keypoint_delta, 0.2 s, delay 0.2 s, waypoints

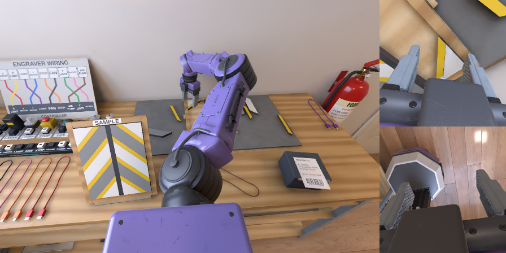R 348 446 -370, 0 100 0, 7 0 -100, 94. L 1 533 719, 0 100 0, -68 0 74, 65. Base. Head 86 45. Camera 592, 0 71 71, 100 0 0

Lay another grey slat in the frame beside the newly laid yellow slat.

R500500499500500501500500501 L421490410535500515461500485 B499500500
